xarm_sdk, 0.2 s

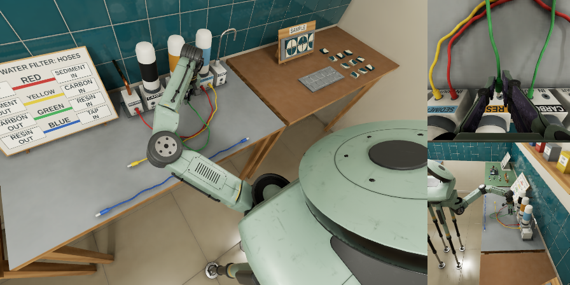R 800 -23 945, 16 0 -99, 1 100 0, 14. Base. Camera 195 289 1616, 42 -36 -83, -52 -84 11
arm.set_servo_cartesian([799.9, -22.6, 944.9, -179.9, 9.4, 179.4])
arm.set_gripper_position(96)
base.move(0.0, 0.0, 0.0)

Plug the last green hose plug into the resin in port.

arm.set_servo_cartesian([819.3, -20.2, 915.0, -180.2, 9.7, 180.7])
arm.set_gripper_position(0)
